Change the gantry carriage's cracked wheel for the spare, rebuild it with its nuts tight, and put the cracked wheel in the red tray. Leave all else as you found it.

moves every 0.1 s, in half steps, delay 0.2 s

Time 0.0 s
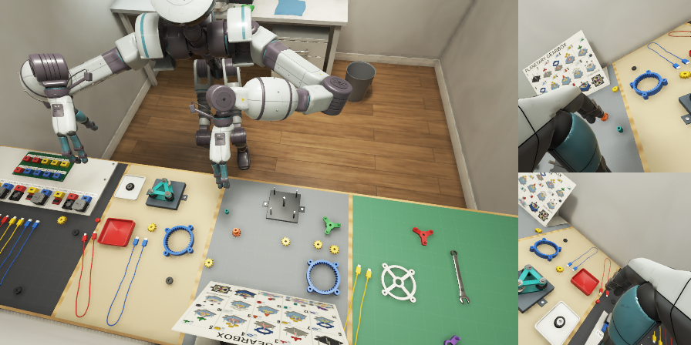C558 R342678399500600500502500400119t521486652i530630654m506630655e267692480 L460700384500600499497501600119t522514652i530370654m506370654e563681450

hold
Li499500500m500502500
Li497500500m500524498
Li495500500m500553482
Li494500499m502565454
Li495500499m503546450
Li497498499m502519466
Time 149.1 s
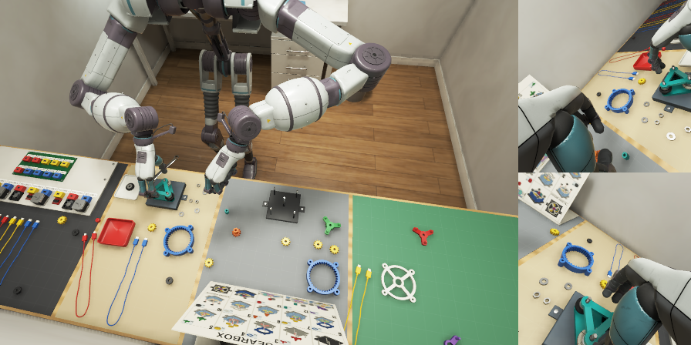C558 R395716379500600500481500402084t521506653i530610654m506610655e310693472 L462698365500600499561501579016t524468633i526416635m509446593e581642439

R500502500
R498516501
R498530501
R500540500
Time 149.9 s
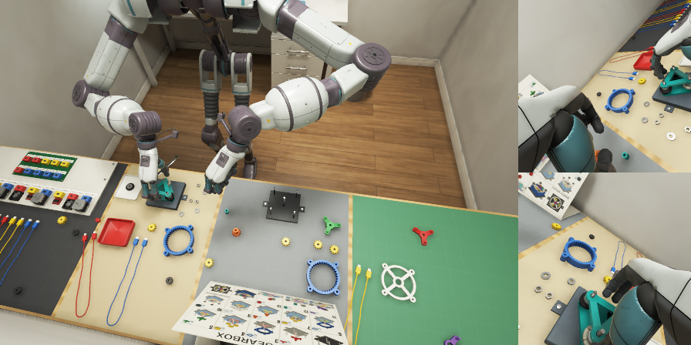C558 R395723379500600500481500402084t521506653i530610654m506610655e311695475 L462698365500600499561501579016t524468633i526416635m509446593e581642439

hold
Rt500503500i500495500m500497500
Rt500505500i500494500m500495500
Rt500505500i500494500m500495500
Rt500504500i500494500m500495500
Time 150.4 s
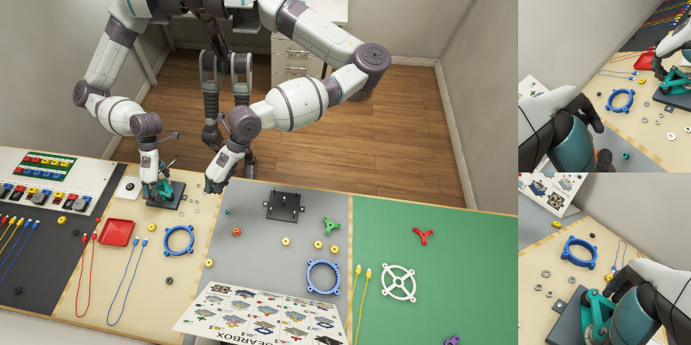C558 R395724379500600499481499402083t521506653i530609654m506610655e311696475 L462698365500600499561501579016t524468633i526416635m509446593e581642439

Rt500504500i500495500m500495500
Rt500504500i500499500m500495500
Rt500499500m499500500
Rt500506500i500495500m500498500
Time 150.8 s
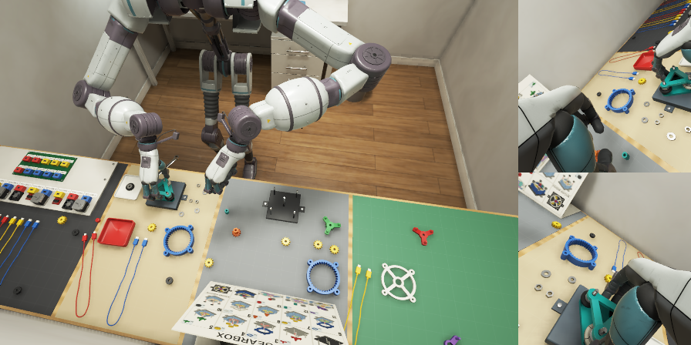C558 R395724379500600499481499402071t522511653i530602654m506603655e311696475 L462698365500600499561501579016t524468633i526416635m509446593e581642439

Rt500514499i500490499m500496499
Rt501520498i500487499m500494499
Rm500494499
Rt501520498i499486499m500492499
Rt501519498
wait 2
R500490500
R500482500
R500476500e496488488
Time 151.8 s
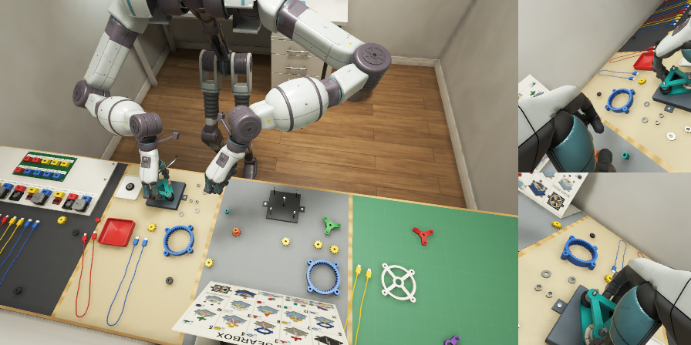C558 R395724379500600499481499402068t522513653i530601654m506602654e311696475 L462698365500600499561501579016t524468633i526416635m509446593e581642439

R500476500
R500476500
R500474500
R494470502502498499500
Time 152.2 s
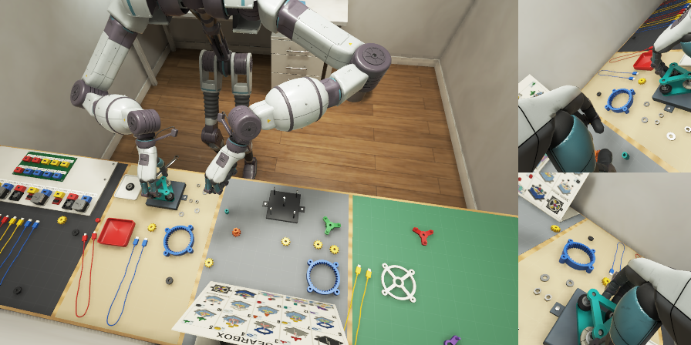C558 R395720379500600499481499402068t522513653i530601654m506602655e310694474 L462698365500600499561501579016t524468633i526416635m509446593e581642439

R484468503500496500500
R465474505500492500500
R447486507500488500500
R422492512500482500500e430458554
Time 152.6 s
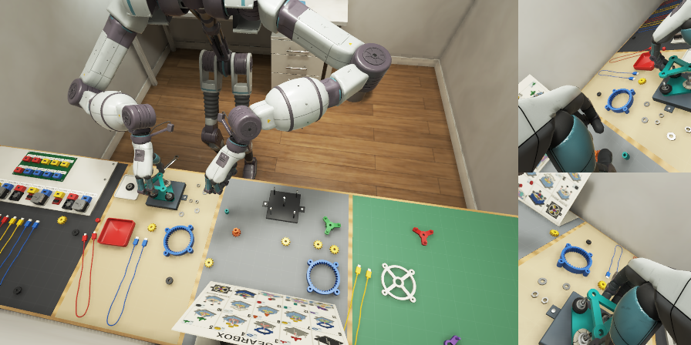C558 R394714380500600500483500402068t522513653i530601654m506602655e309692473 L462698365500600499561501579016t524468633i526416635m509446593e581642439

R403494514500478500500e417446572 L494500502500502500500
R390492517500476500500e412436585 L476504509500508500500
R386492518502474499500 L453510515500514500500
R383492518502472499500 L428518522500522500500
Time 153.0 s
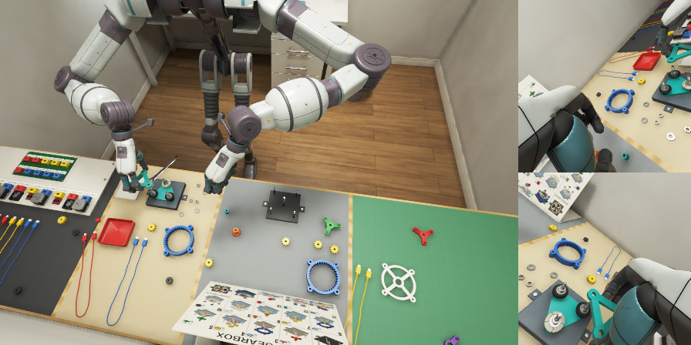C558 R380712382499600499494499400068t522513653i530601654m506602655e296684483 L462698365500600499562501579016t524468633i526416635m509446593e581642439

R382492516500472497500 L412518525500528500500
R383494518500474497500 L402520528500530500500e444522447
R383492518499474498500 L400520529500530500500e439520447
R383490518500474500500 L401520531500530500500e436522449
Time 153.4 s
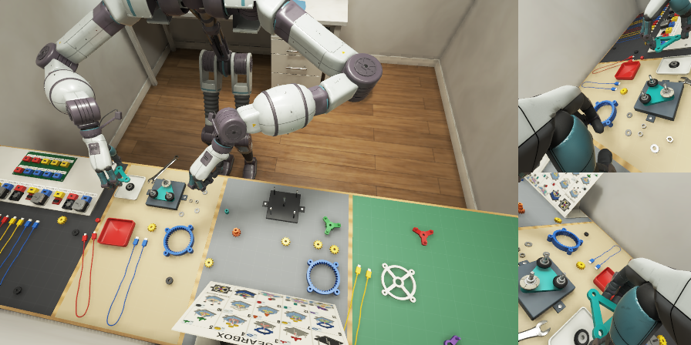C558 R353710386500600500516500401068t522513653i530601654m506601655e280670501 L446702370500600499574501567016t524468633i526416635m509446593e574646432

R382490516500474500500 L401520531500532500500e433524452
R387494517502474499500 L401522531500532500500e428524453
R396494515500476497500 L402520528501530502500e427522454
R416494511499482498500 L400520529501530502500e424520456
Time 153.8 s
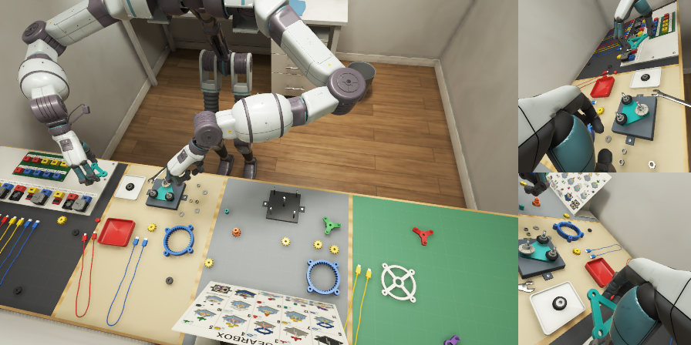C558 R333709390499600500532500405068t522513653i530601654m506601655e271655516 L428705376500600499586500552016t524468633i526416635m509446593e561651421

R442498508500488500500 L403522530500530500500e420520459
R470496504 L413520526498528501500e425518465
L430528521500522500500
Rt500520498i500486499 L454538514500514500500
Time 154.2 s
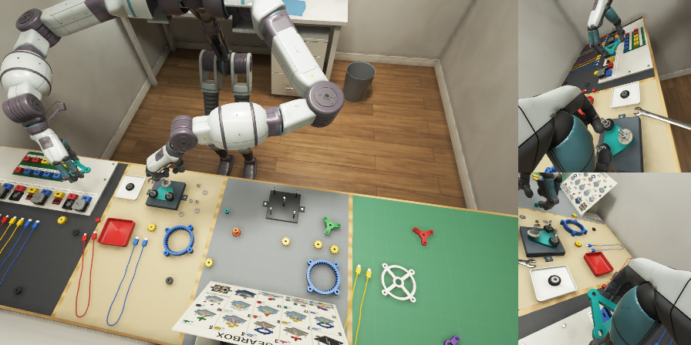C558 R315707392500600499545499411068t522513653i529601654m506601655e269647523 L408710382500600499595500532016t524468633i526416635m509446593e545655412

R503498500500498500500 L474540509500508503500
L491530505
R500500500500500500500
R500498500 L502500499500500500500
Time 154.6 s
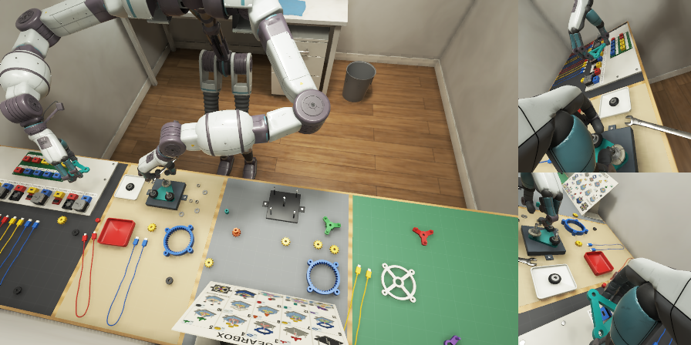C558 R314707393500600500546500411068t521513653i530601655m506602655e268647523 L397718386500600499598500520016t524468633i526416635m509446593e535659409

R500500500
L500502500
hold
hold
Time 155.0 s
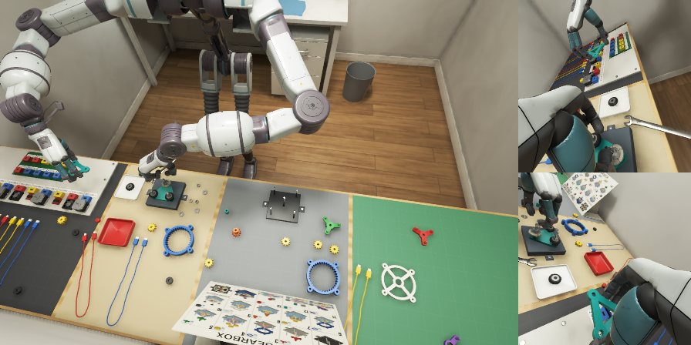C558 R314707393500600500546500411068t521513653i530601655m506602655e268647523 L397718386500600499598500520016t524468633i526416635m509446593e535660409

L499514496t500497500i500503500
L498530494t500496499i500504499m500500499
L497542497t500499500i500501500m500499500
L499540498i500501500
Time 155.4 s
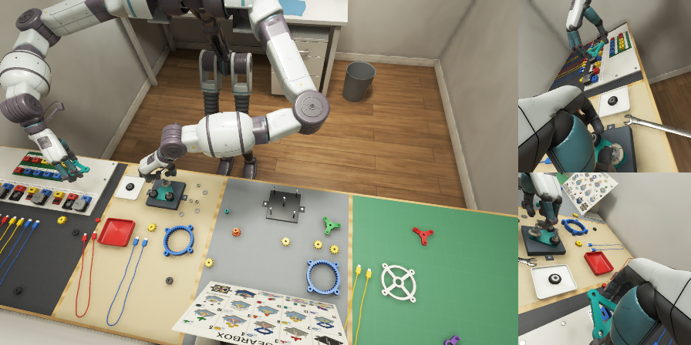C558 R314707393500600500546500411068t521513653i530601655m506602655e268647523 L397719385500600499598500520015t524467633i526417635m509446593e534661409

L500534500t500495498i501506498m500500498
L500526500t500500501i500501500m499500500e498506501
L500512500t500499500i500501500
Lt500501501i500497501
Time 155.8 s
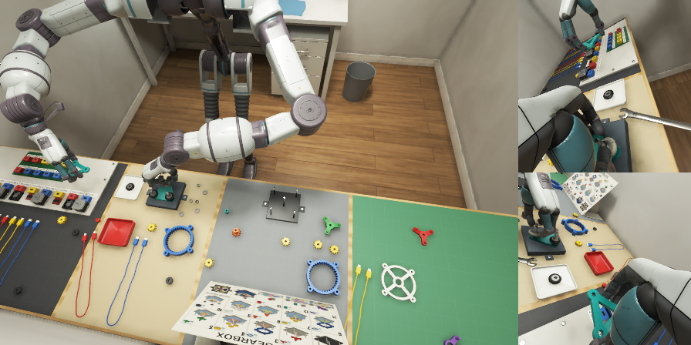C558 R314707393500600500546500411068t521513653i530601655m506602655e268647523 L396728385500600499598500520009t524463632i526422634m509446591e533665410

Li500498501m500500501
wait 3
L500498497
hold
hold
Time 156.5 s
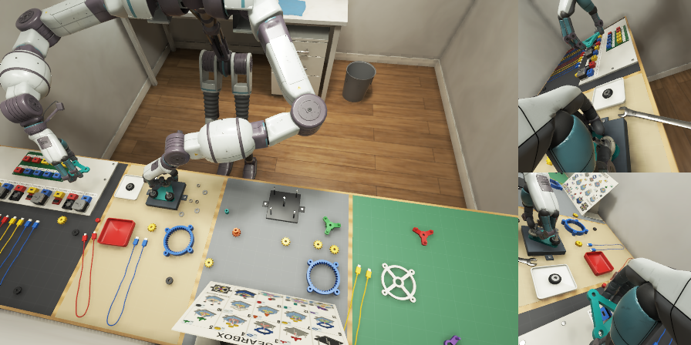C558 R314707393500600500546500411068t521513653i530601655m506602655e268647523 L396729385500600499598500520011t524464633i526420635m508446593e533665410

hold
Lt500498500i500502500
Lt500495500i500505500
hold
Li501505500
Lt500503500i501505500
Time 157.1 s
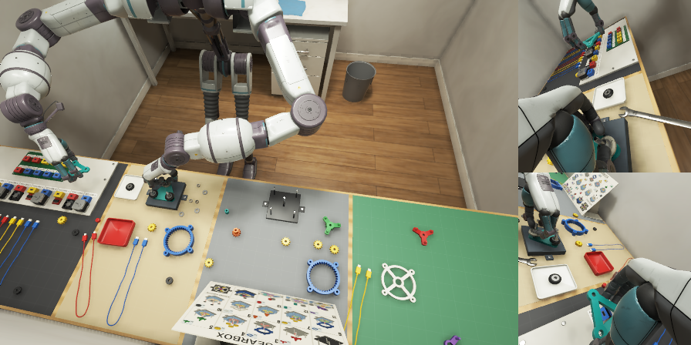C558 R314707393500600500546500411068t521513653i530601655m506602655e268647523 L396729384500600499598500520008t524462633i526422635m508446593e533665410

Li501505500
Li500505500
Li500505500
Li500505500
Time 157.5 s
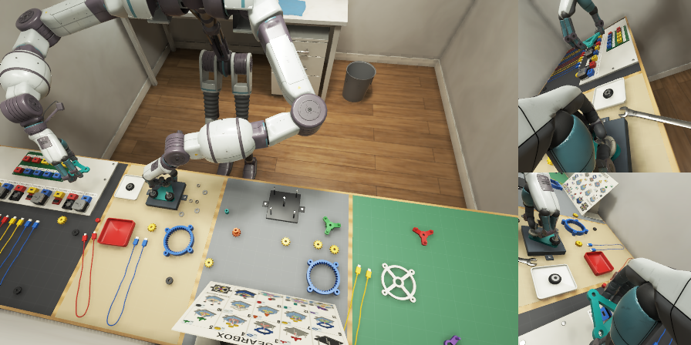C558 R314707393500600500546500411068t521513653i530601655m506602655e268647523 L396729385500600499598500520004t524462633i527428636m508446593e533665410

Lt500497500i500501499
Lt500495499i500502498m500500498
Lt501493498i501504497m500501496
L501500502t501496498i501503498
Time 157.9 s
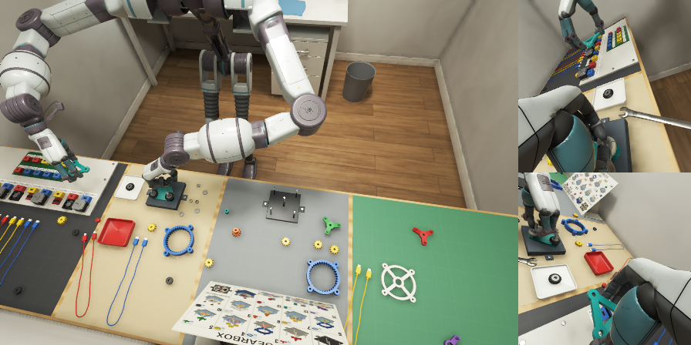C558 R314707393500600500546500411068t521513653i530601655m506602655e268647523 L396729385500600499598500520004t524463633i527432636m508446593e533665410

Lt500498499i500502499m500500496
Lm500500496
Lt500499500m501500496
Lm500500497
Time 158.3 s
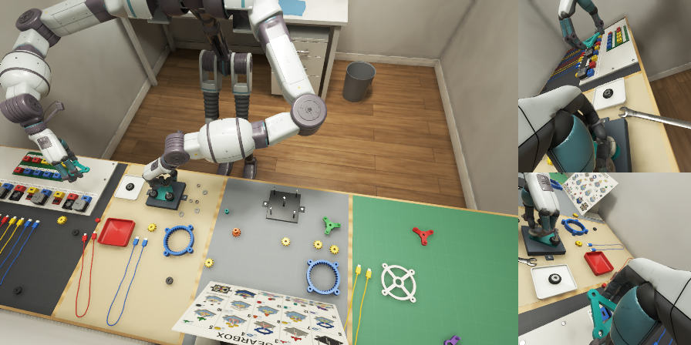C558 R314707393500600500546500411068t521513653i530601655m506602655e268647523 L396729385500600499598500520001t524460633i527431635m508446589e533665410

L500498500
L500492500
L500482500t500497499i501504498m500499499
Rt502520498 L502476499
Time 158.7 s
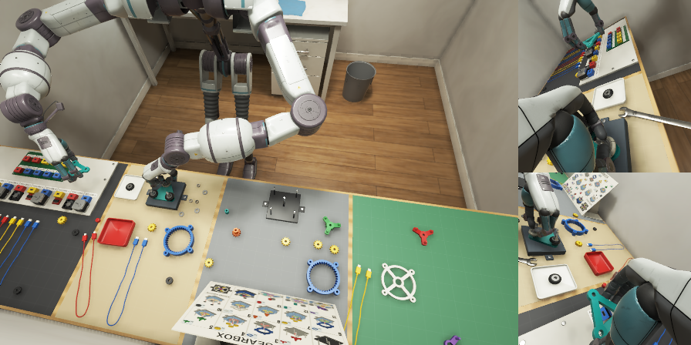C558 R314707393500600500546500411068t521513653i530601655m506602655e268647523 L396729385500600499598500520001t524460633i527431636m508446584e533665410

L502476499
L500478500
L500476500
L500476500
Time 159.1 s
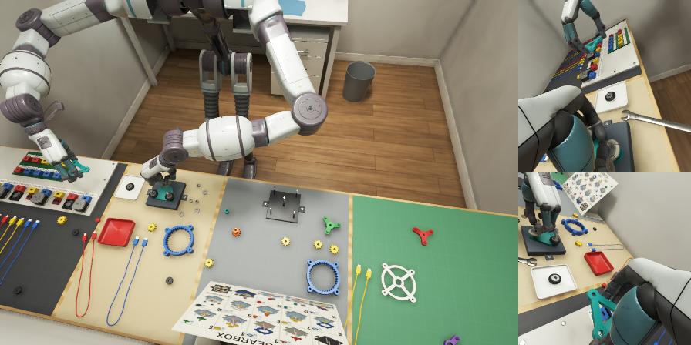C558 R314707393500600500546500411068t521513653i530601655m506601655e268647523 L396724385500600499598500520001t524460633i528431635m508445583e534663410

L502476499
L504476499500498500500
L509476498500494500500
L519484495500488500500
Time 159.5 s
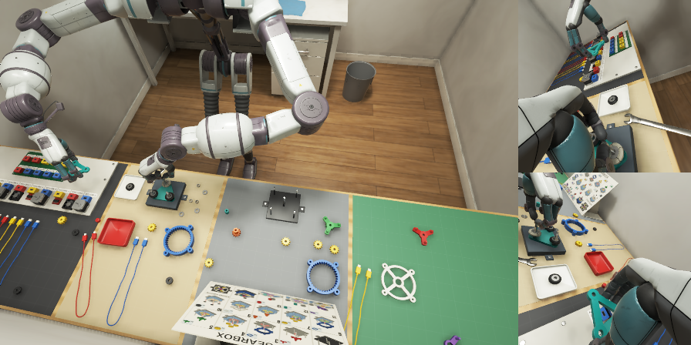C558 R314707393500600500546500411068t521513653i530601655m506601655e268647523 L396720385500600499598500520001t524460633i528431635m508445583e534661409

L531494493500480500500
L544500490500472500500e538498518
L554500487500464500500
L558498486499462498500t501496499
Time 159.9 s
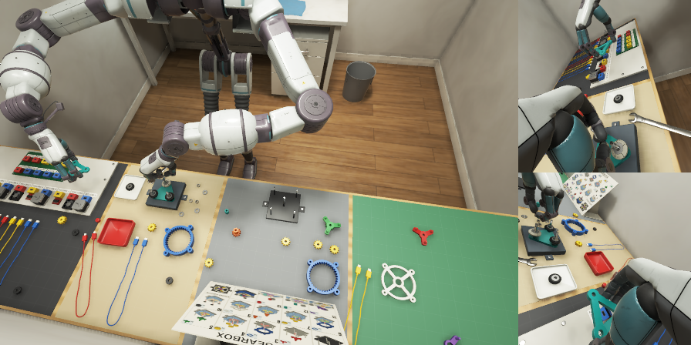C558 R314707393500600500546500411068t521513653i530601655m506601655e268647523 L400716384500600499596500528001t524460633i528431635m508445583e538660410

L560500488499462498500i501505498m500500498
L560502488499462498500t501495498m500500497
L560500488502460499500t501494498m500499497
L561502486500460497500t501493497i500506497m500499498e536500525
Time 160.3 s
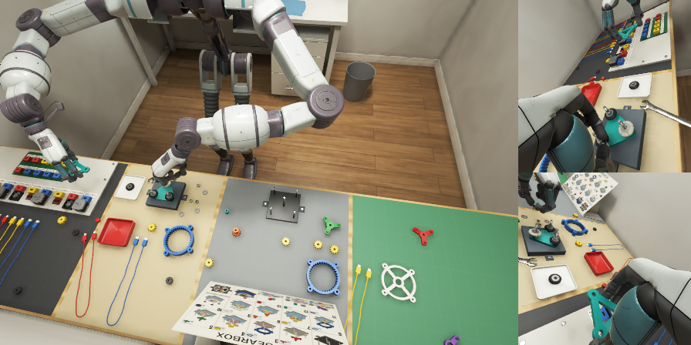C558 R314707393500600500546500411068t521513653i530601655m506601655e268647523 L412716381500600499586500552001t524460633i528432635m508445583e547661416

L560500485499460498500e533498522
L558500486499462498500i501506497m500500499
L560502488500462497500
L557500487500464497500
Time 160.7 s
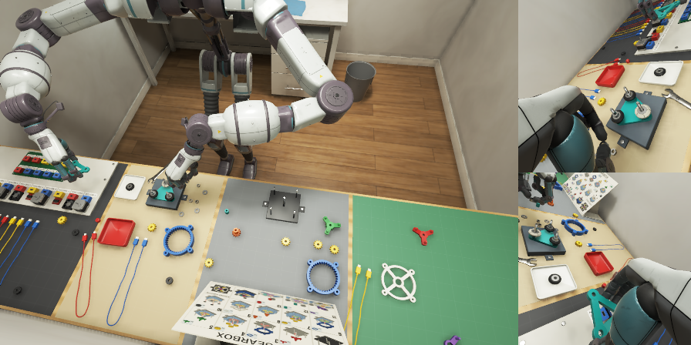C558 R314707393500600500546500411068t521513653i530601655m506601655e268647523 L424716378500600499567500574002t524460634i527432636m508444580e555661421

L554508487499466498500
L545530489499470498500
L535554492500476497500e509520518
L522576495502486499500i501505497e500526516
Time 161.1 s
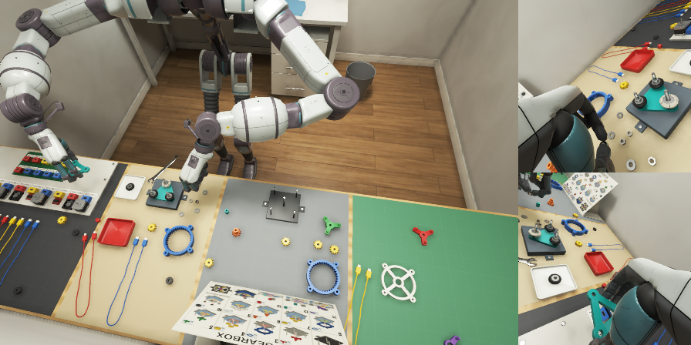C558 R314707393500600500546500411068t521513653i530601655m506601655e268647523 L435716376501600500549500587002t524460634i527432636m509444579e561662426

L509584498500494500500t501495498i500504498e497530515
L501578502t501496498i500503498m500500501e493532513
L500560500m500501502e493526511
L500540500e495518507
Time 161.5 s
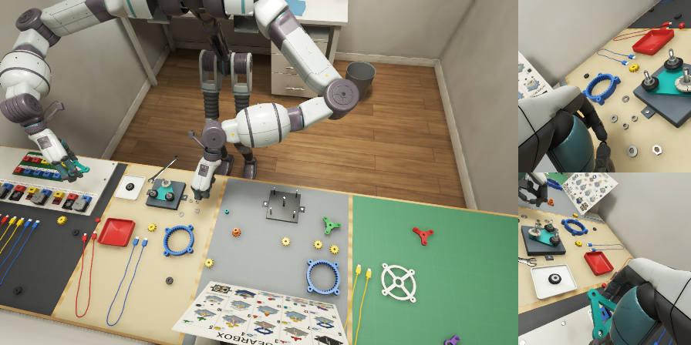C558 R314707393500600500546500411068t521513653i530601655m506601655e268647523 L441731374501600501535499594002t524460634i527432636m509444579e562668430

L500526500m500500502e497510503
L498512501m500500502
hold
hold
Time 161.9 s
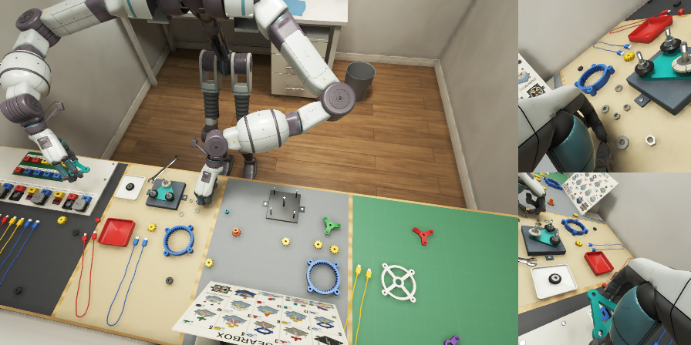C558 R314707393500600500546500411068t521513653i530601655m506601655e268647523 L441740374501600500535499594001t524460634i527432636m509445581e561672431

hold
L500500500t500498499i500502499
L500498500t499500500i500501500
L500496500t500501500i500499500
L500492500
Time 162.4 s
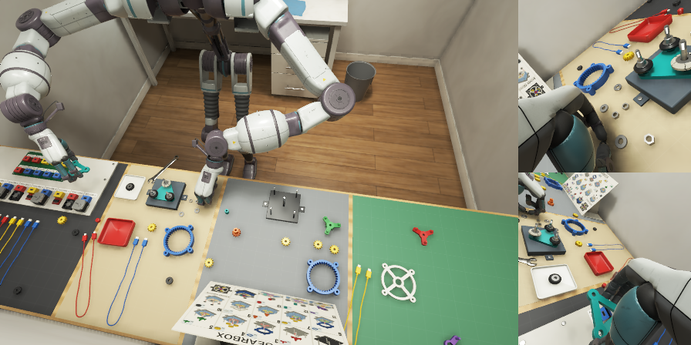C558 R314707393500600500546500411068t521513653i530601655m506601655e268647523 L441741374501600500535500594001t524460633i527431636m509445583e561672431

L500474500t501502500i500498500
L502452499t500504500i499492500m500501504
L502426499t500507501i499489500m500500507
L497412500500502500500t500509501i498488500m500500507e505462483
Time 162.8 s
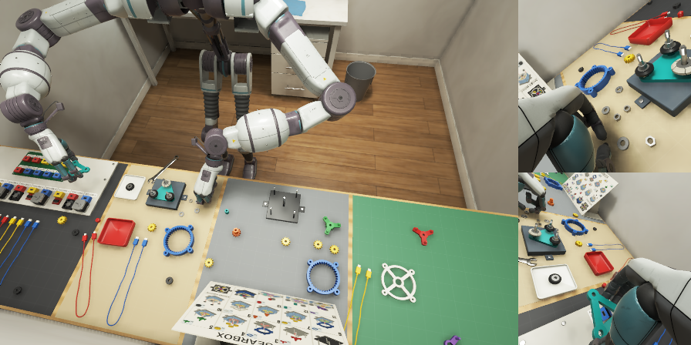C558 R314707393500600500546500411068t521513653i530601655m506601655e268647523 L441737374501600500535500594004t524462633i527430636m509445583e561671431

L483418504500512500500t500510500i498489499m500500505e498462478
L462436507500524500500t500510502i499490500m500500503e487470474
L440466512500536500500i499492500m500500502e477484472
L427484515500548500500t500503500
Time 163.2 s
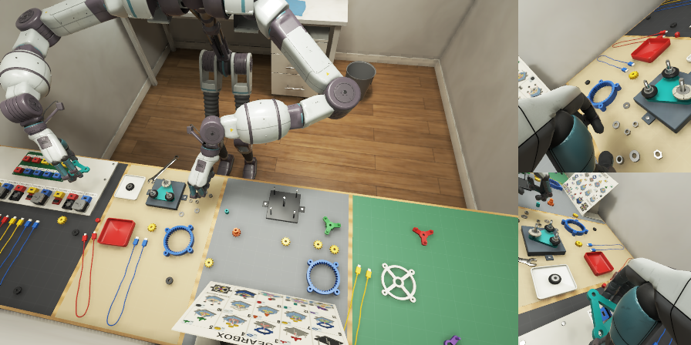C558 R314707393500600500546500411068t521513653i530601655m506601655e268647523 L439721375501600499540500592022t524473634i525414635m508446591e562664428

L417496518501554502500t500500498m500500501
L413498519501558502500t500498498
L408498520500560503500e447490460
L408498520500560503500e443486459
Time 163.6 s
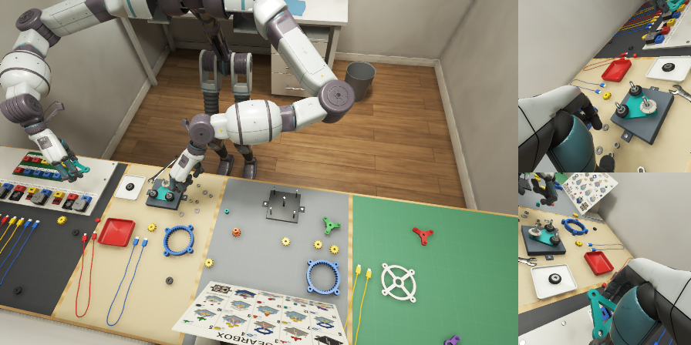C558 R314707393500600500546500411068t521513653i530601655m506601655e268647523 L424717378501600499568500573029t524477634i524408635m508446593e556662422

L411498521500558503500e439486457
L417500518503556503500e437490461
L434508514503544503500e446496472
Rt500520498m501493499 L454516509500530503500e459502482
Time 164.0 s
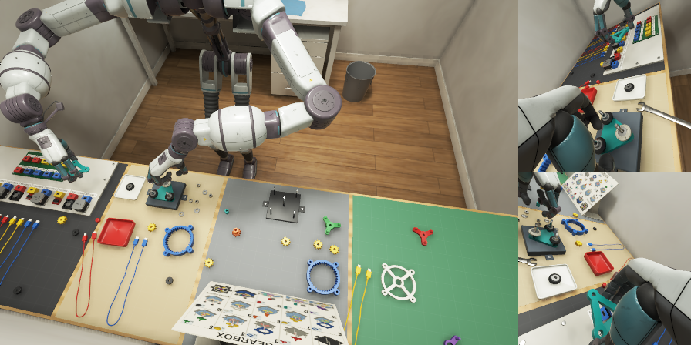C558 R314708393500600500546500411068t521513653i530601655m506601655e269647523 L405717383500600498592500538028t524475634i524408635m508446593e544660413

L478538508501516502500e478514495
L493548503
L499552498
L500554500
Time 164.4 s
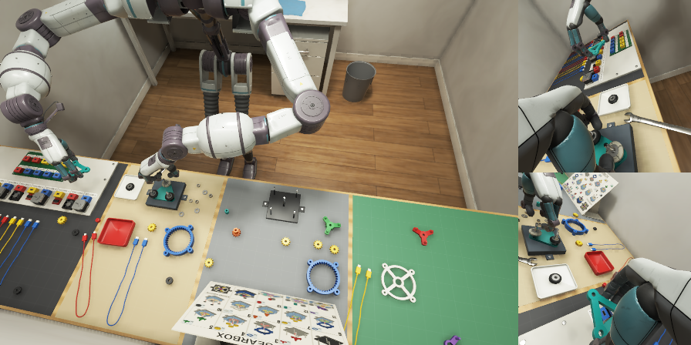C558 R314708393500600500546500411068t521513653i530601655m506602655e268647523 L397722384500600499598501520028t524475634i524408635m508446593e535660409

L502542499
L501530502
L500514500
hold
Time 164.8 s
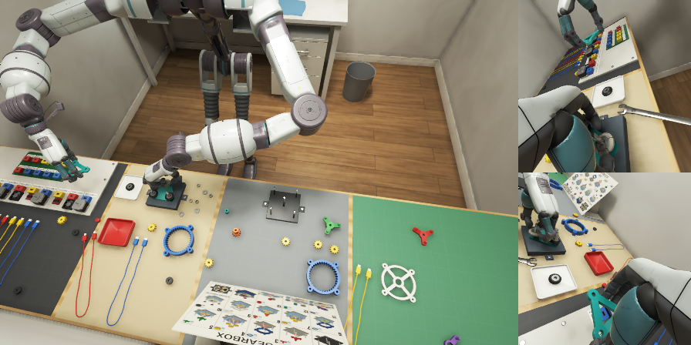C558 R314707393500600500546500411068t521513653i530601655m506602655e268647523 L397731384499600499598501520028t524475634i524408635m508446593e534665411

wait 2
Lt500498500i500502500
Rt502520498i499486498 Lt500495500i501505500
Lt500495500i501505500
Lt500496500i501505500
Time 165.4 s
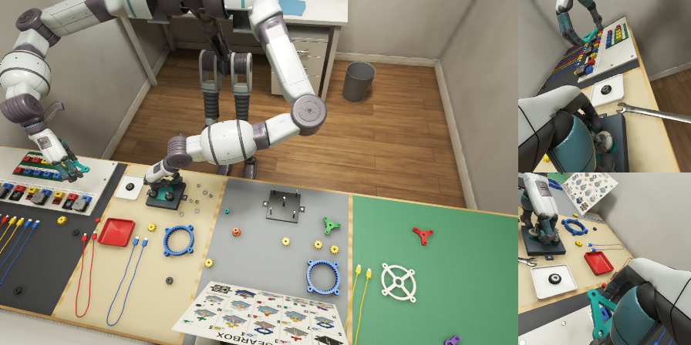C558 R314707393500600500546500411068t521513653i530601655m506602655e268647523 L397733384499600499598501520026t524474634i525409635m508446593e534666411

Li500505500
Lt500498500i500505500
Lt500503500i501505500
Lt500500499i500502499
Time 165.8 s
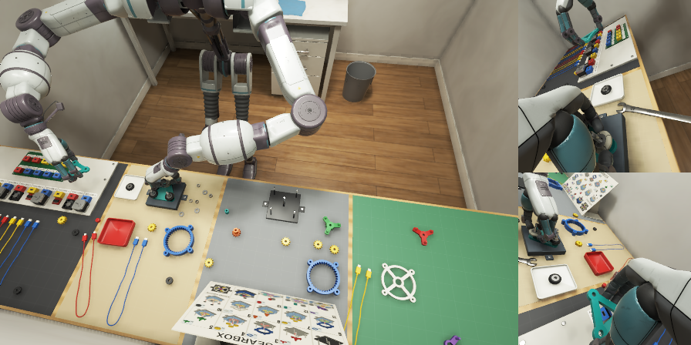C558 R314707393500600500546500411068t521513653i529600654m506601655e268647523 L397733384499600499598501520018t524469634i525416636m508446593e534666411

Lt500496498i500503498m500500497
Lt501493498i501506497m500501496
Lm500500496
Lt500493498i501508497m500500496
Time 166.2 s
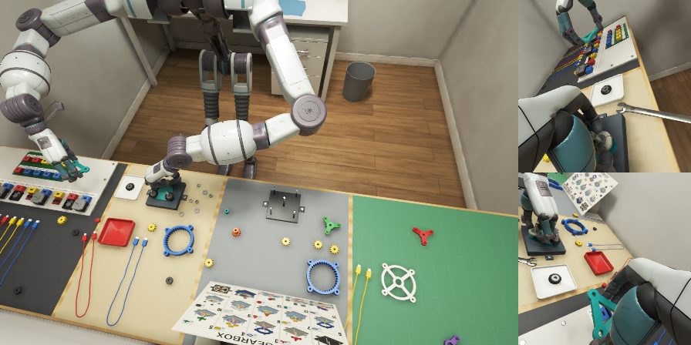C558 R314707393500600500546500411068t521513653i529600654m506601655e268647523 L397733384499600499598501520017t524469633i526418635m509446591e534666411

Lm500500496
Lm500500496
Li501508498m500500496
L500498500
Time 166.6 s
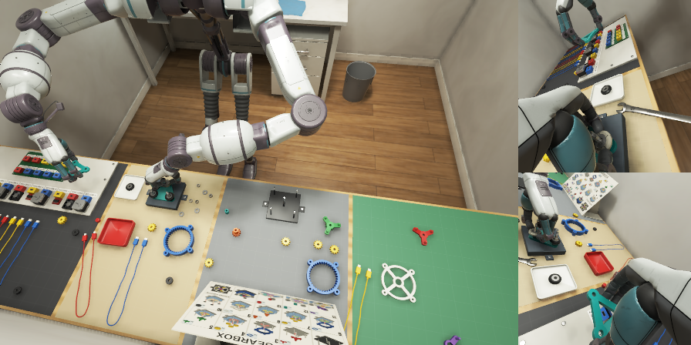C558 R314707393500600500546500411068t521513653i529600654m506601655e268647523 L397733384499600499598501520015t524468633i526418635m509446586e534666411

L500486500m500500496
L500474500
L500464500
L500462500m500499498
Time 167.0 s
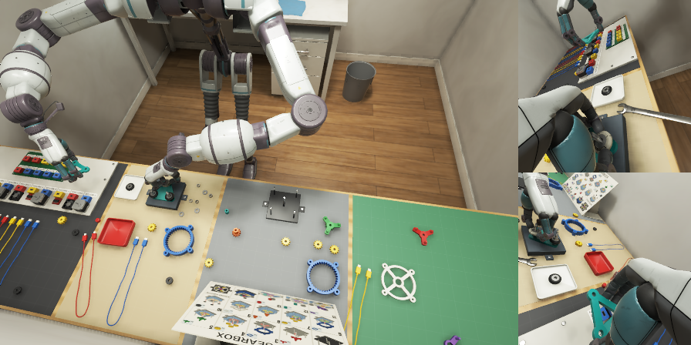C558 R314707393500600500546500411068t521513653i529600654m506601655e268647523 L397731384499600499598501520015t524468633i526418635m509446581e534666411

L500460500e502476490
L500462500e502476490
L499466498e501480492
L495470494
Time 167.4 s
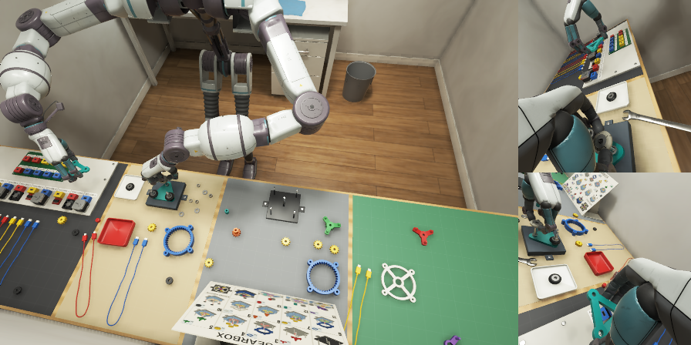C558 R314707393500600500546500411068t521513653i529600654m506601655e268647523 L397723384499600499598501520016t524468633i526418635m509445579e535662410

L489480480500504500500
L481488464500508500500
L470496437499512498500
L459500417499516498500
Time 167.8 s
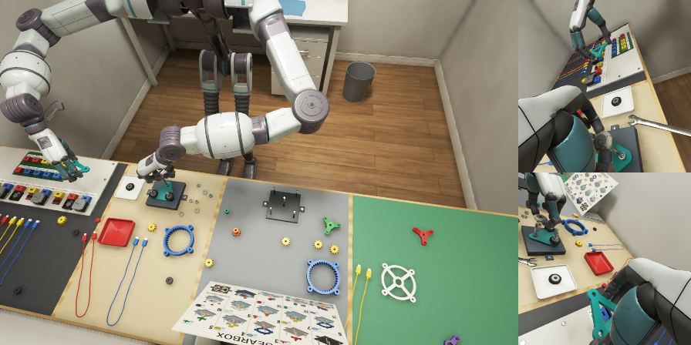C558 R314707393500600500546500411068t521513653i529600654m506601655e268647523 L396718382499600499598501518016t524468633i526418635m509445579e534659408

L453504410500518500500
L453508410500518500500e419496476
L460526422499516498500e424502482
L470546437497512500500
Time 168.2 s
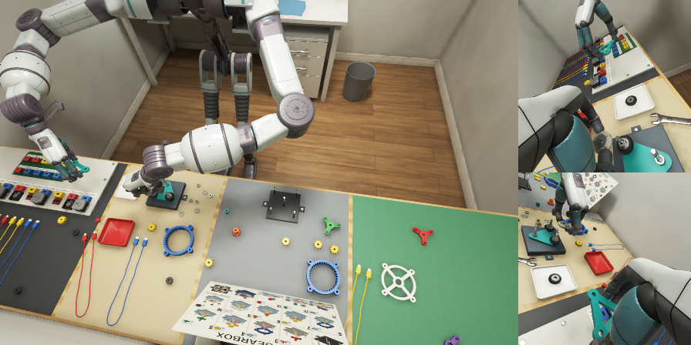C558 R314707393500600500546500411068t521513653i529600654m506601655e268647523 L387718365500600499600500507016t524468633i526418635m509445579e522658403

L482576465
L493584485497502500500
L500580497
L502564499e490526510
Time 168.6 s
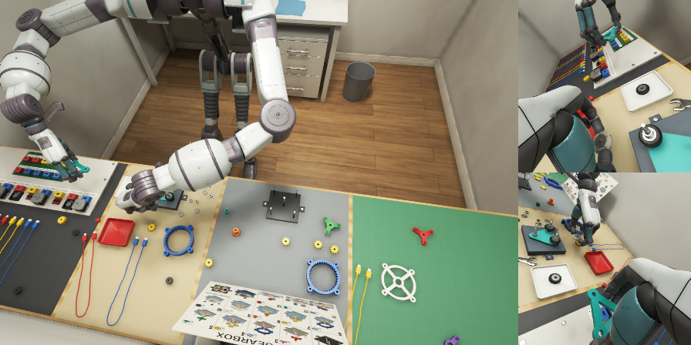C558 R314708393500600500546500411068t521513653i529600654m506601655e268647523 L381729354500600499600500500016t524467633i526418635m509445579e508661401

L501544502500500500500e492516506
L500526500e495510504
L500516503e500508503
hold
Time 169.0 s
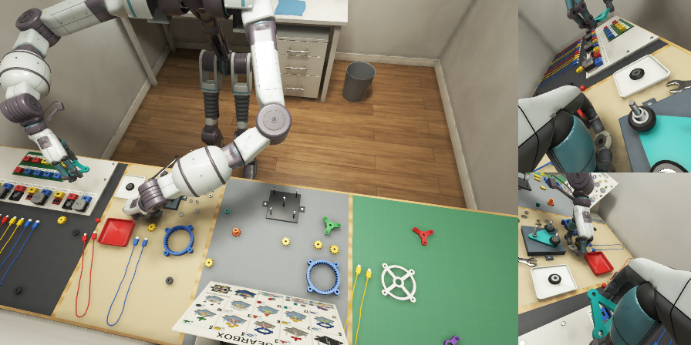C558 R314707393500600500546500411068t521513653i529600654m506601655e268647523 L381740354500600499600500499016t524468633i526418635m509445579e505667404

hold
Rt503520499m499493499
hold
hold
